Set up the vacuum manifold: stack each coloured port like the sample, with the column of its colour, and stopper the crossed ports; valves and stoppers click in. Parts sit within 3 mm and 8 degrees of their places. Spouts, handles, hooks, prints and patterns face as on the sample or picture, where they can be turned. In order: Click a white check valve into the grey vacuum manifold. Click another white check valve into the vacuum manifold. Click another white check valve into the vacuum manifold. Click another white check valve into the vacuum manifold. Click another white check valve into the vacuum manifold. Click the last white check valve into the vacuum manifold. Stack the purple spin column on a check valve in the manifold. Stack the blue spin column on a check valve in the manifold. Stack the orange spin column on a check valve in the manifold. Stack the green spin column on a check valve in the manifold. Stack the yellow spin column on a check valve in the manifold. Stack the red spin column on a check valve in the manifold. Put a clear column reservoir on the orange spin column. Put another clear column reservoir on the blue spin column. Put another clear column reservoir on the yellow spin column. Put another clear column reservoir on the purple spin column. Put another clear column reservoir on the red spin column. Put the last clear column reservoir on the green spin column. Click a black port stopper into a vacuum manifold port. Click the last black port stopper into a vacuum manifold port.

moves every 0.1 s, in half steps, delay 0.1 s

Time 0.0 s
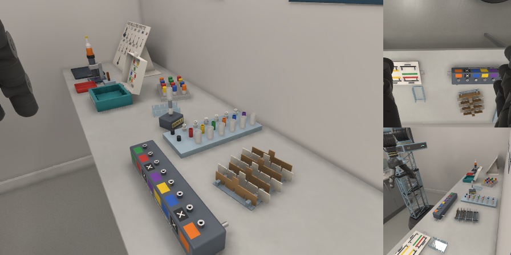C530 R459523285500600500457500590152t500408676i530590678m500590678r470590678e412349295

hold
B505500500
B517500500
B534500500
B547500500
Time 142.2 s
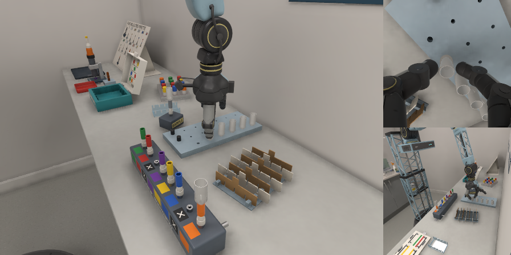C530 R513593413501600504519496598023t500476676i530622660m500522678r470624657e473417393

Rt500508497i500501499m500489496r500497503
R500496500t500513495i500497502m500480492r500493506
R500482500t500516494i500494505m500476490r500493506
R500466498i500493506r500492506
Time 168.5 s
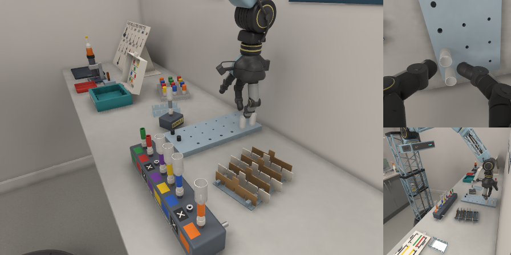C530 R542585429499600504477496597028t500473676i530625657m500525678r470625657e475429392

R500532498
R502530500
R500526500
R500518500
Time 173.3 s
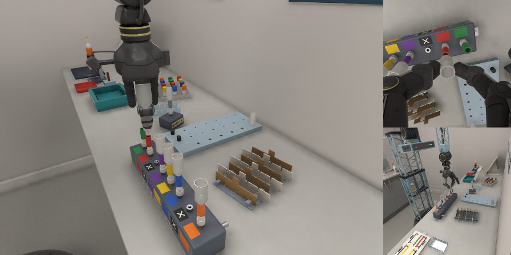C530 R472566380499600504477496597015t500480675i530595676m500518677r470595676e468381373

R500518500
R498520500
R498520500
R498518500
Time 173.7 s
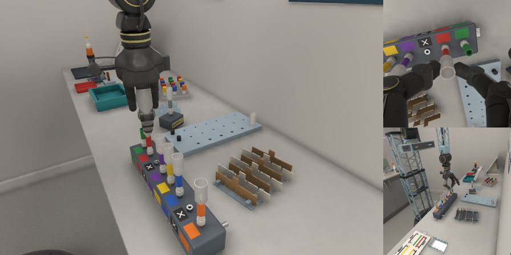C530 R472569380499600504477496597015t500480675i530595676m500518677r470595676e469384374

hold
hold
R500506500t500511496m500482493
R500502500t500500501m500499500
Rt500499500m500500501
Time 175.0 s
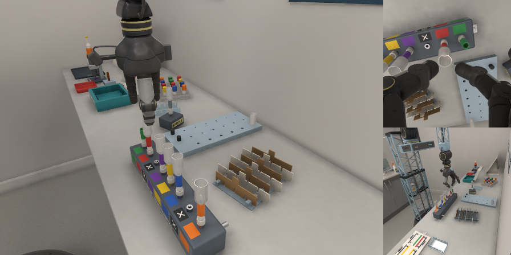C530 R474563382500600504477496597023t500475674i530595676m500522676r470595676e467379373

R576504550502496499500t500498501i500520488m500502501r500519489
R586514554501494496500i500516489r500513491
R590520561501492494500i500512491m500501501e511536531
R593524564501492494500i500508493r500505496
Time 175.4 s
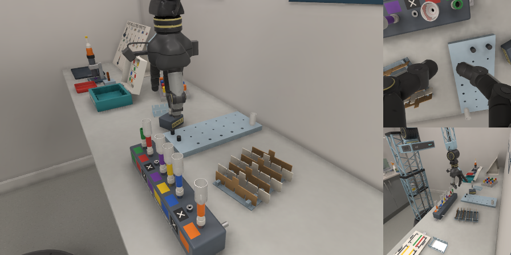C530 R490564392501600505474496596027t500474675i530618663m500524677r470616665e468381375

R592526562501492494500r500505496
R592526560504492493500i500501499r500505496
R592526562504492493500r500505495
R592528562502490492500i500503497r500505496
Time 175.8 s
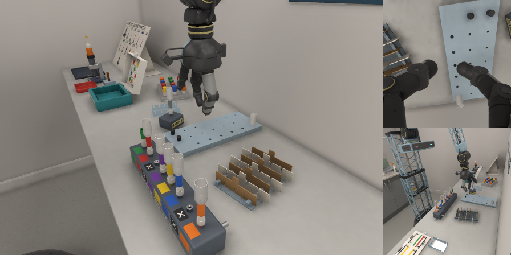C530 R510569406504600507468495595028t500474675i530620661m500525678r470621661e471391380

R592528562502490492500i500505496
R592528562502492492500
R592528560504492493500r500504496
R592528560504492493500e512576519
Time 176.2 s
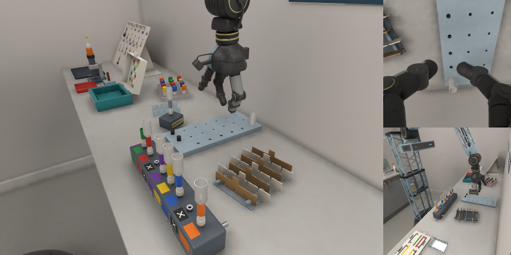C530 R529575419507599508462496592028t500474675i530623659m500525678r470622659e474404384

R591530557501494494500i500502498
R581528555501494494500r500504496
R567528545r500503497
R546526530
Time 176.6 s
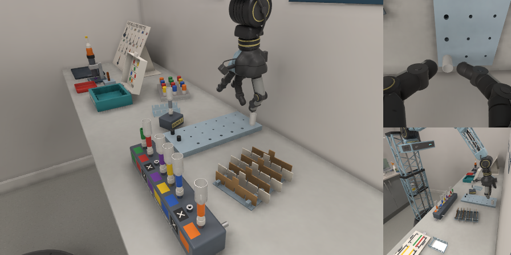C530 R547581430510599509457496590028t500474675i530623659m500525678r470622660e476421388

R527524517
R511514507
Rr500503497
Ri500503497
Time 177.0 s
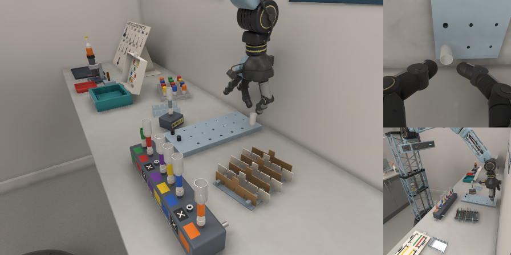C530 R552585434510599509457496590028t500474675i530623659m500525678r470621661e476431389

hold
R500502500r500503497
R500514500
R500526500r500503497
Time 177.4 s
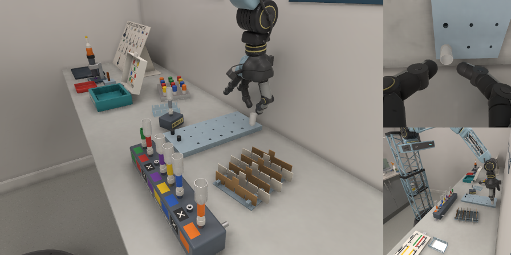C530 R552585434511599510457496590028t500474675i530622659m500525678r470619662e476431389

R498532500500498500500r500503497
R500530500r500506494
R500524500
R498520500
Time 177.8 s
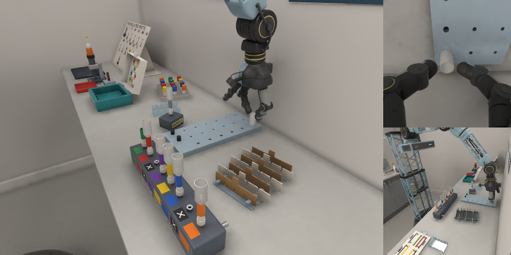C530 R552591433510599510457496590028t500474675i530622659m500525678r470618663e476437389

hold
hold
hold
hold
R500502500t500501501i500502498m500498500
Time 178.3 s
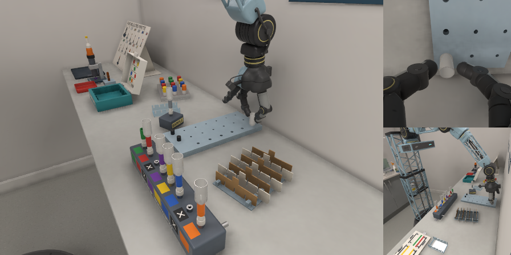C530 R552593434511599510457496590028t500474675i530622659m500525678r470619662e476439389

Rt500504501m500495500
R500502498m500495500
Rt500505500m500495500
Rt500503499m500496499r500505495
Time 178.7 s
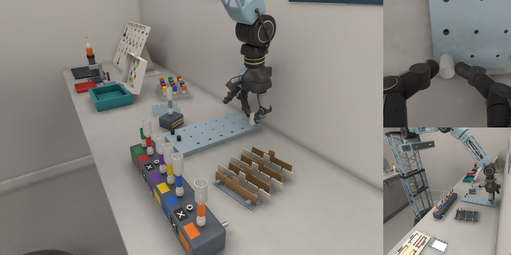C530 R552593433511599510457496590020t500477676i530621660m500520678r470619662e476439389

R500496500t500508497i500501499m500488496r500503497
R500482500t500513495i500497503m500479492r500499500
R498466500t500515494i500493505m500477490r500496503
R491454494500502500500t500515494i500492506r500495504
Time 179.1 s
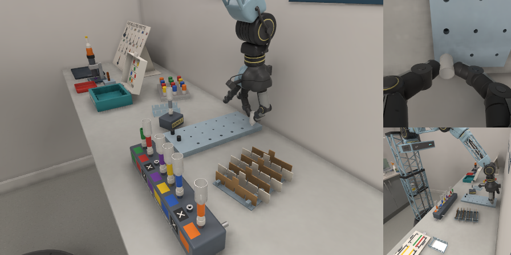C530 R552591433511599510457496590015t500479675i530619662m500517678r470615665e476438389

R476452488500504500500i500492506m500479491r500496503
R454454476500510500500t500514495i500492505m500480491
R434456467500516500500i500492505r500498501
R419460460500522500500t500513495i500494504
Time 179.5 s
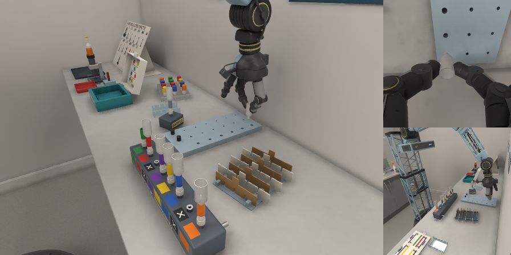C530 R545582430512599509461496592015t500479675i530608670m500517678r470610669e476424389

R412464456500526502500i500493504m500480492r500498501
R411466453500530502500r500496502
R413468454500532502500i500497501r500495503
R411468453500532502500i500497501r500495503
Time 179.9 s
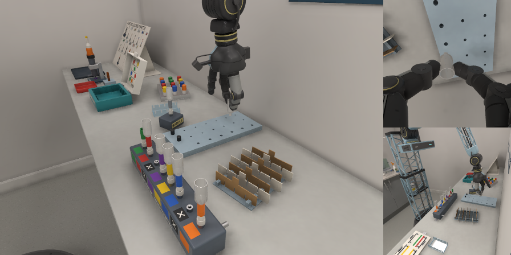C530 R527574421514599508480495598015t500479675i530601674m500518678r470606671e472405391

R410470455498534501500i500497501m500481492r500495503
R411470453498536501500t500513496i500496502
R410470457500536502500i500496502r500498501
R410472455500534502500
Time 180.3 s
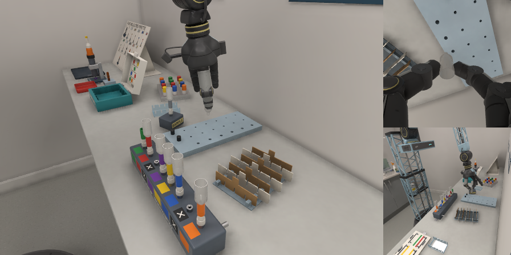C530 R509568411515599504505495600015t500479675i530597675m500518678r470601674e465391396

R411472453498534501500
R410474455498532501500t500511496m500483493r500499500
R410476457500530502500t500510496i500499500m500484494
R409480453500530502500m500485494r500498501
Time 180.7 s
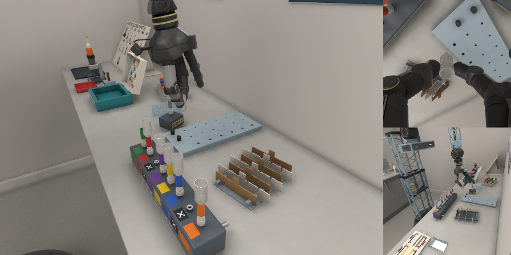C530 R490562402515599500528495596015t500479676i530595676m500518678r470599675e459381399

R411482451500528502500t500509497m500486495r500497501
R416490457498522501500e494484492
R427498463498516500500e503494486
R447510474t500508497m500487495r500498501e508508494
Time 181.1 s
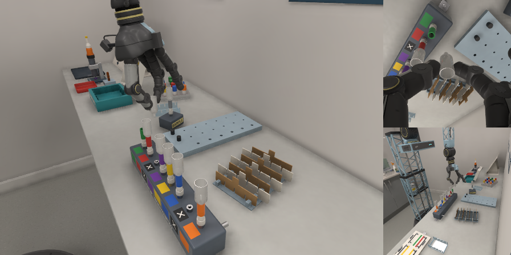C530 R472559392515599497545496589015t500479676i530594676m500518678r470596676e456375397

R469516484500502502500e511516499
R487514495e508514502
Re502506500
hold
